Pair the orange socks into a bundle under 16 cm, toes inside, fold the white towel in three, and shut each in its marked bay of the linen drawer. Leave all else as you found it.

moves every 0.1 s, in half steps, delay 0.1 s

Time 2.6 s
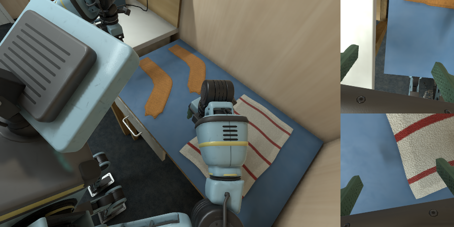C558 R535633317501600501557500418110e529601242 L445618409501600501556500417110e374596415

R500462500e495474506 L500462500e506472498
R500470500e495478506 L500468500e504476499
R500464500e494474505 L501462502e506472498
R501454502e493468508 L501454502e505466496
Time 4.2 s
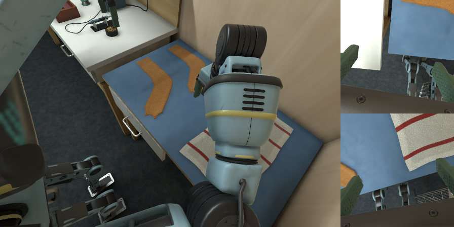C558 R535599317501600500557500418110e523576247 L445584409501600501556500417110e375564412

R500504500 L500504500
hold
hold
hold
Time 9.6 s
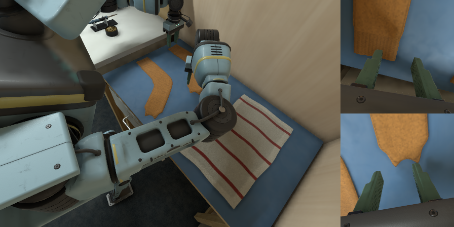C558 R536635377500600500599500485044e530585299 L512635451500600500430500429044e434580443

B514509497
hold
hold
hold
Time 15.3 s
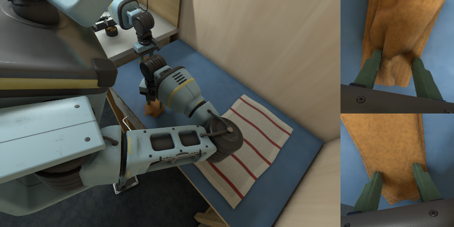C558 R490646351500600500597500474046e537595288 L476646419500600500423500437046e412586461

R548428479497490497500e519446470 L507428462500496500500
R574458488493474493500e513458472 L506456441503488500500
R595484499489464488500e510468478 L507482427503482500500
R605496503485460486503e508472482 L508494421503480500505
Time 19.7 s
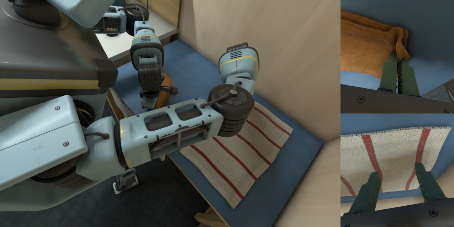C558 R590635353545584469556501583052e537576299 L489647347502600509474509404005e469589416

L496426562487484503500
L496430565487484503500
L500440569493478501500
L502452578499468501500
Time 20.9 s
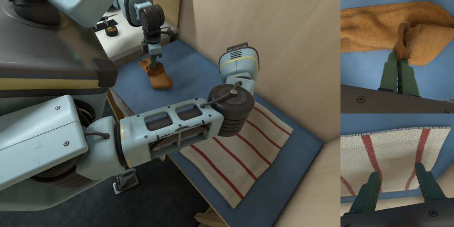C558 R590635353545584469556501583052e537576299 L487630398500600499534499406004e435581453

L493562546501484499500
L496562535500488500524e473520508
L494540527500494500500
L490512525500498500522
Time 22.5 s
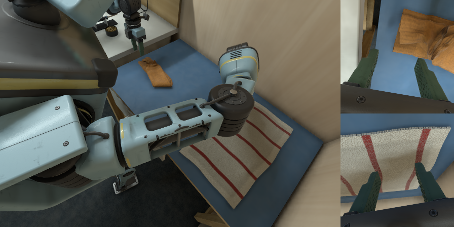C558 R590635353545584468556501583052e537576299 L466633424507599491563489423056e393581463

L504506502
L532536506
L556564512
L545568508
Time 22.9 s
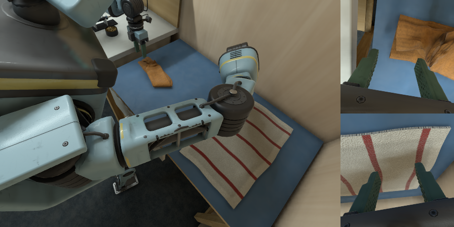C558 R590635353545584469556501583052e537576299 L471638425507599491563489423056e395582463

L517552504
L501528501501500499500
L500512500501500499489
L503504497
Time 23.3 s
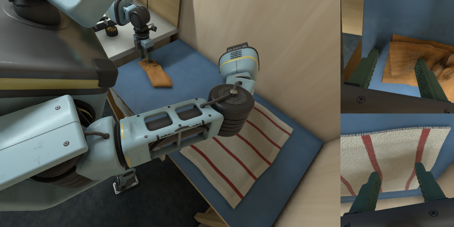C558 R590635353545584468556501583052e537576299 L475647426507599492563489423056e400587462

L505502493500500500483
L506502492
L506502492501500501490
L506504492
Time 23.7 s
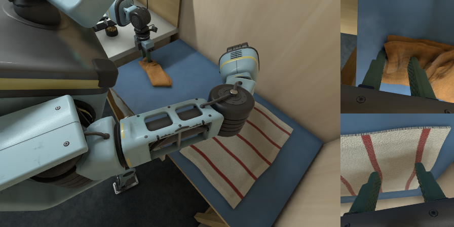C558 R590635353545584468556501583052e537576299 L476647425507599491563489423027e401588462

L506506495500500500490
L506506492500500500490
L505506493501500501493
L506506492500500500493
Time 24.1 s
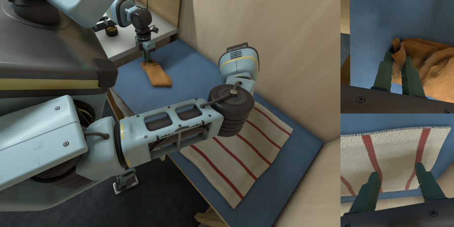C558 R590635353545584468556501583052e537576299 L477647423507599492563489423009e404588461

L505508493
L503506495
hold
hold
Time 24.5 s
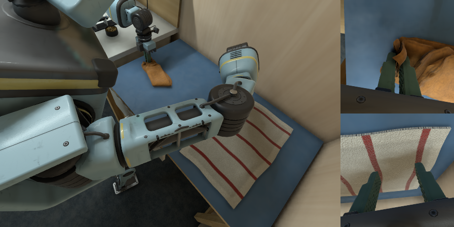C558 R590635353545584468556501583052e537576299 L478647422508599492563489423008e405589461

hold
L506466486505500506500
L513432472509500510500
L521418463512500511500
L522422459511500509500
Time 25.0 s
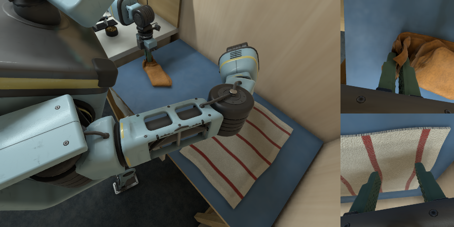C558 R590635353545584468556501583052e537576299 L479640419504600495563494423007e411587461

L531434451
L540446443503500503500e578472476
L545464436e580478469
L547480432e576488465
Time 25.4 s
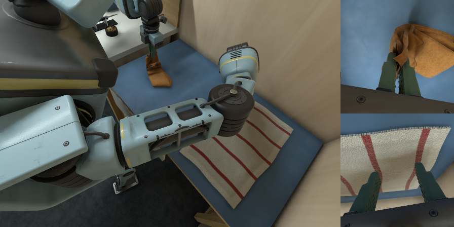C558 R590635353545584468556501583052e537576299 L486626408500600500563500423007e427581457

L543500437
L537518446
L533534450
L533544452
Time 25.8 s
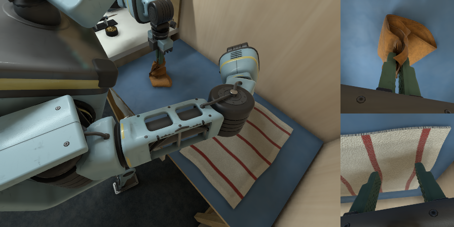C558 R590635353545584468556501583052e537576299 L496626394499600500563501423007e444581447

L533550452
L531548454499500499521
L522530464
L516512475
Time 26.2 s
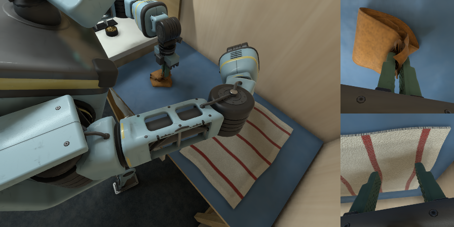C558 R590635353545584468556501583052e537576299 L502635384499600500563501423015e451586441

L517500471
L523492463500502500524
L522460456501512504500e539472463
L514426453499524511500e545454455
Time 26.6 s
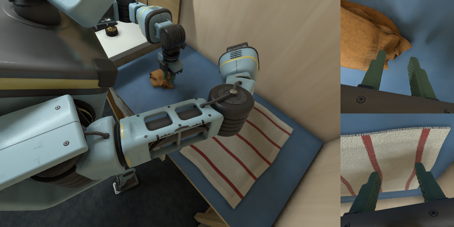C558 R590635353545584468556501583052e537576299 L506636378499600500563501422042e456587436

L497406454497536518500e541432456
L482412462499540523500e532416461
L484444479499526514500e515438478
L493480493500510506500e503478495
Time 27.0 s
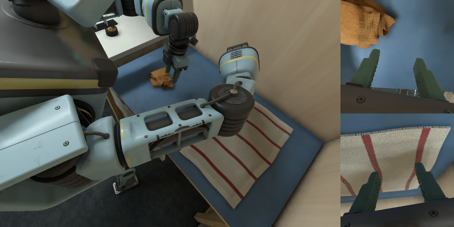C558 R590635353545584468556501583052e537576299 L506618368487599501543507410052e464573427

L499500501499502501500e500498500
L501502501
hold
hold
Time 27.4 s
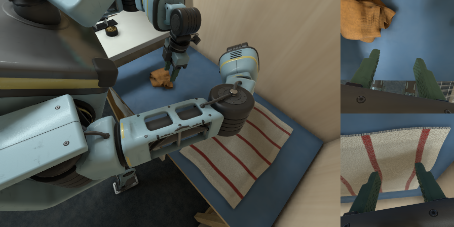C558 R590635353545584468556501583052e537576299 L506616367485599501538507408052e465570426

hold
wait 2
L543520513492526488500
L589540525483552475500
L609550532482562468500
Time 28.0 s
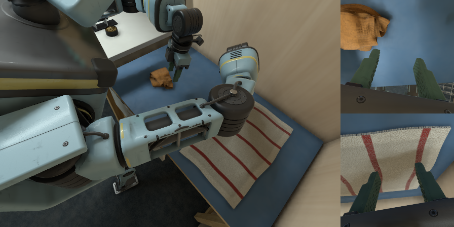C558 R590635353545584469556501583052e537576299 L512618369490600499526501404052e465571426

L611548532485564465500e499532501
L610546528489566464500e503528495
L610544525494566463500e505532488
L608544522497564460500e505536485
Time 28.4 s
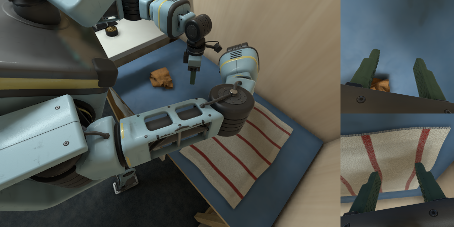C558 R590635353545584468556501583052e537576299 L535629376512599488477491403052e465579426

L598540520500560460500e508530482
L560526514502538475500
L524508506501514489500
hold
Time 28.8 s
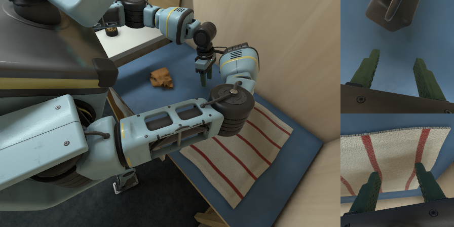C558 R590635353545584468556501583052e537576299 L552635379527594481445499417052e467584422

hold
B500500499
B504498490
B511495473
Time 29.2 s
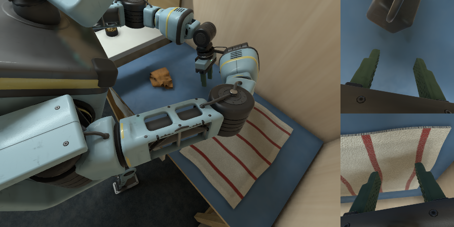C558 R591635351544584468557501582052e537576298 L553635378528594481444500417052e468585422

B518492455
B522489443
B523488440
B521489445
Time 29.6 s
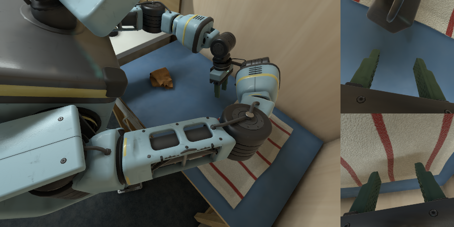C558 R603635328540584462568501574052e541576285 L568635359525594477433500426052e486585416

B516492458
B510495474
hold
hold
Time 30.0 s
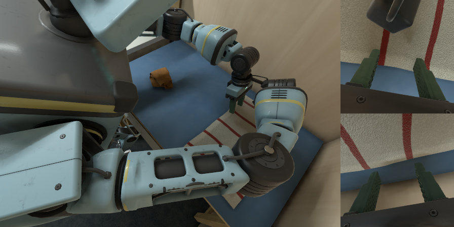C558 R610635307535584458575501566052e544576269 L579635342522594475425500433052e507585405

hold
hold
hold
R503504499 L503504499
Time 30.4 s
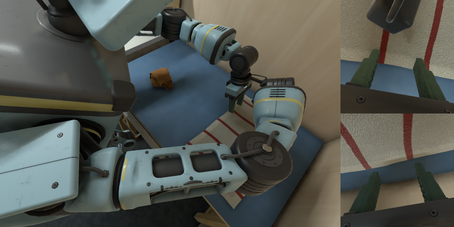C558 R609635308535584458575501566052e544576269 L578635343522594475426500433052e506585406

R518524495501502498500 L520524499500502500500
R534550492 L539548495498506499500
R529558493501502498500 L532554495
R514546497 L514546497501502498500
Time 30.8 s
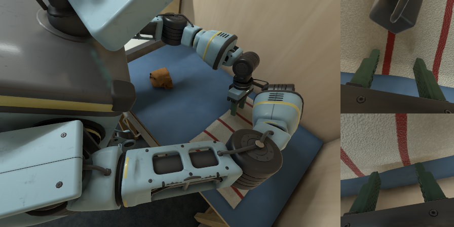C558 R614643306535584458576500565052e543581273 L584643342522594473424499435052e507589399

R502526501 L500526500
R497514501500500500489 L497512501500500500490
R497510498 L498506499
R495510497502500501490 L495508497500500500490
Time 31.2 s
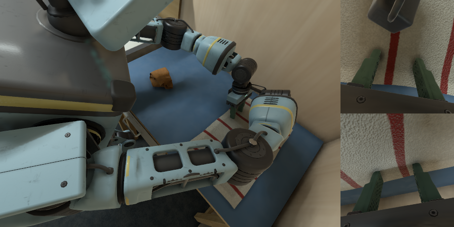C558 R614646306536584459576499565041e543584274 L584646342522594474424500435042e507591398

R494510494502500501490 L493508496500500500490
R494510494499500502490 L493508496502500501490
R493510493499500502490 L494510494501500503490
R493510493501500503490 L493510493499500502490
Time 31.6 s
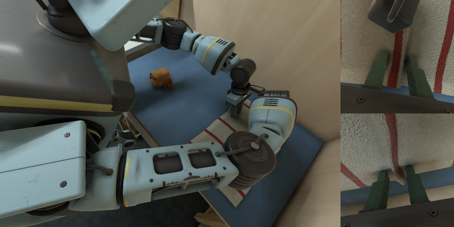C558 R613646306536583459576499565022e543583272 L583647341523594474424501435024e507591399

R493510493501500503490 L493510496499500502490
R493510493499500502492 L493510496502500501490
R494508491499500502494 L493510496502500501493
R494510491501502503495 L492510494501500503494
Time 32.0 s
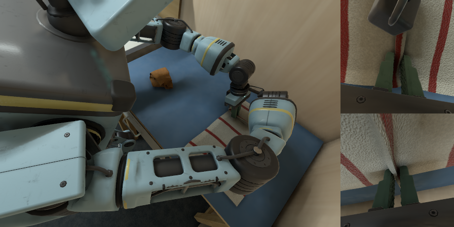C558 R612646305537583459576499565008e543583270 L582647340523594474424501435009e507591399

R496510492
hold
R499510494499500502500
hold
hold
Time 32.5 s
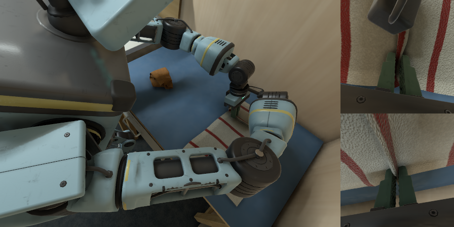C558 R611646304536584459576499565006e544583269 L581647340523594474424500435009e507591400

R483474482 L481474485
R466438468499500504500 L464436471
R459416460 L459412465
R455416460 L454416464
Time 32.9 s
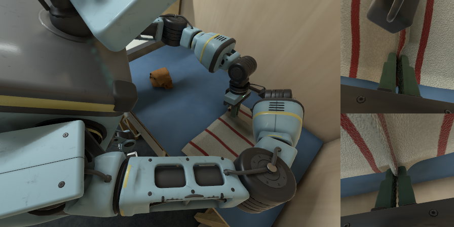C558 R607638300535584459576500565005e544579262 L577638336522594474424500435006e507589401

R450424456e493452428 L449426461e504458505
R444432450499502502490 L445434456
R438440446 L440442450502500501490
R434448444 L436450445
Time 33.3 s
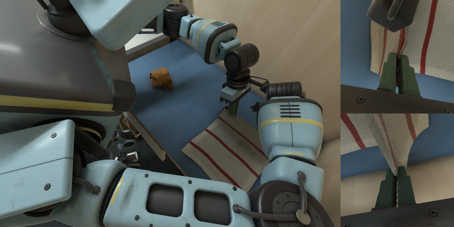C558 R596623291535584459576500565004e543569246 L566622327522594474424500435006e508580403

R434464441 L434464444
R434482441500500500500 L433484445500502500500
R433510442501500498500e470500427 L435514446501502498500e506498477
R434534444502500497500 L437536447504500498500
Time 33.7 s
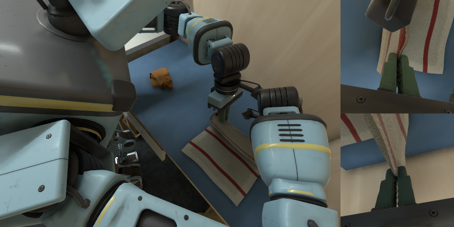C558 R580617278536584459576499565004e537566226 L550617313523594475424501435005e509576398

R441552448 L443552452504500498500
R448560455501500498500 L451560458
R457566464501502498500 L459566468501500498500
R466568472 L467568473
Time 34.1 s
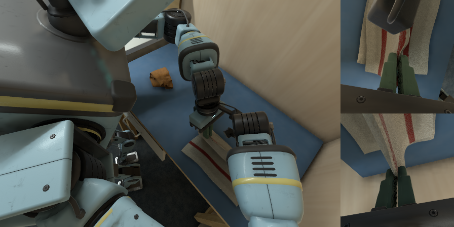C558 R569630268537584460576497565004e531572215 L539630304524594477424504435005e510582392

R471570475501500498500 L472570477501500498500
R474568478502498497528 L473568479501500498528e498530482
R482542483 L481542485
R488514489500500500540e494500491 L488514489500502500537
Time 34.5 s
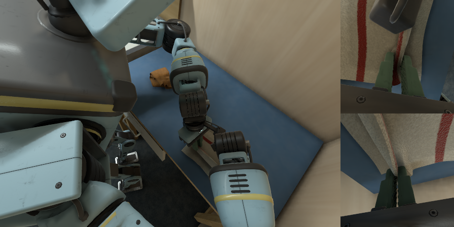C558 R564643263538584461576495565019e528578211 L533643299525594477424505435027e509588388

R488498492500500500530e494492491 L488498492
R487488491 L487490491500500500500
R488466489499500502500 L488464489
R494444494499502504500 L492442494501506503509
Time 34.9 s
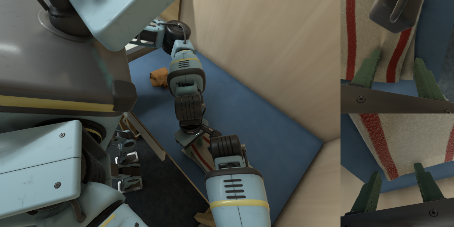C558 R561639261538584461576496565049e526576208 L531639297525594477424505435050e509587387

R513442509510504510500 L500448510513540502500
R529454525523506513497 L508468527527576499506
R538466530530510513500 L514484536530594499500
R538476530531510511494 L517494536526596498500
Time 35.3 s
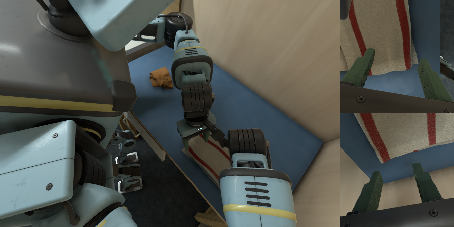C558 R565630264531590469578494562046e526572207 L531632301517597482406511469065e510581387

R536484532532510507500 L519504537523598494500e500480510
R534492532531510504493 L521512536520600492500e499484512
R531498533531512504500 L524516533517602492500e499494509
R530498535531512504500 L528518531516602494500e499498509
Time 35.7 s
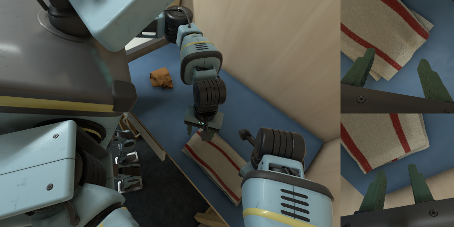C558 R573627272523597491584484551033e526572207 L536633309510599489415514551065e510576389

R521500526522508503500 L520514521511572498500
R509500511511502502500 L509506508504530498500
hold
L499500502500500500500
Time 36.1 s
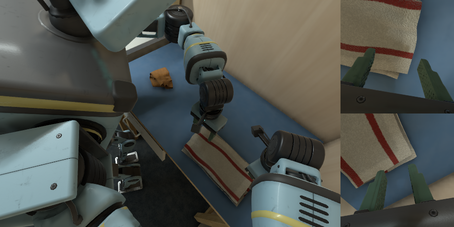C558 R576627276521598501586481547033e526573208 L539635312508599491436512576065e510577390

hold
hold
hold
L498510499500498500500
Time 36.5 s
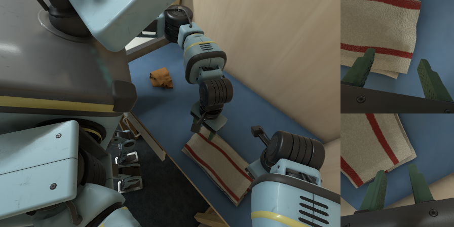C558 R576627275521598501586481547033e526573208 L539635312508599491436512576065e510577390

L493540496500494500500
L489564495500492500500
L492560497
L497542498500498500500
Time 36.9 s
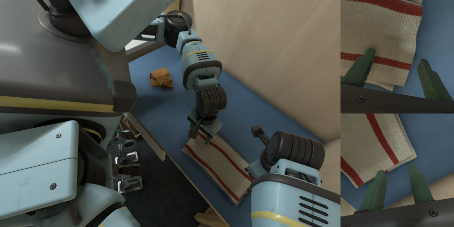C558 R576627275521598501586481547033e526573208 L538644311508599492433512573065e510581389

L500524500
L500514500500500500487
L502512497
L506510494500500500474
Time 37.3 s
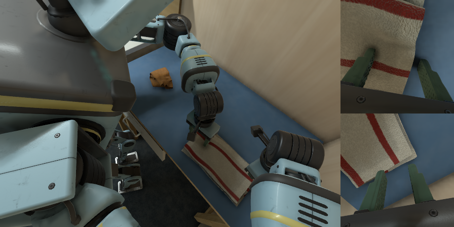C558 R576626275521598501586481547033e526573208 L538647311509599492433512573065e510584389

L508508491500500500500
L511506488500500500461
L511506488
L506506494500500500490
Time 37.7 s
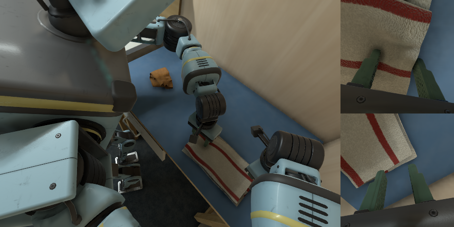C558 R576627275521598501586481547033e526573207 L540647309509599491432513573036e510584386

L504508498502500501490
L505508496501500503490
L508506491501500503490
L506508494502500501490
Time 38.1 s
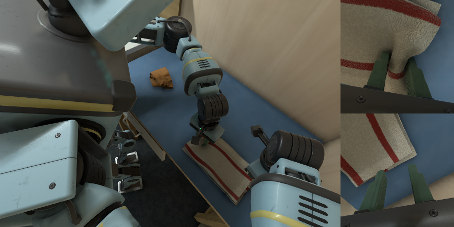C558 R576627275521598501586481547033e526573208 L541647308509599491432513573029e510584385

L502508497502500501490
L500508500502500501490
L499508502502500501490
L499508502502500501491
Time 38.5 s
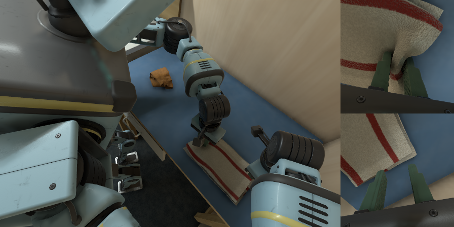C558 R576627275521598501586481547033e526573208 L542647307509599491432513573015e510584384

L498508503502500501493
L498508503502500501493
L498508503501500503494
L499508502502500504494
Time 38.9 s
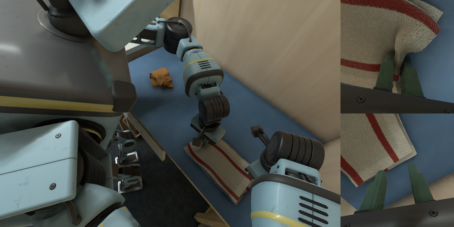C558 R576627275521598501586481547033e526573208 L542647307510599491433513573012e510584384

L499508502503500502495
hold
hold
L494472508
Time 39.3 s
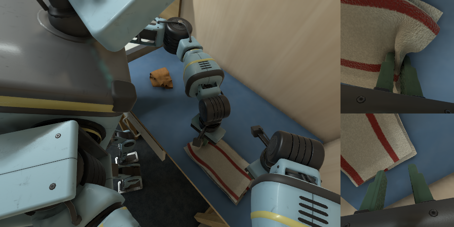C558 R576627275521598501586481547033e526573208 L542647307509599491432513573011e510584384

L491436513501498503500
L493414517503488507500
L494408520508478510500e502446501
L492406523509472511500e501440498
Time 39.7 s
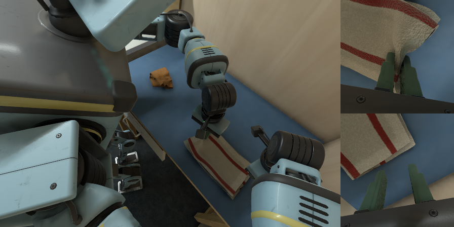C558 R576627275521598501586481547033e526573208 L540633310507600493428509569010e510579386

L491404528508470513500e497442508
L492410540506464509500
L490416551506460506500
L489424563504456505500
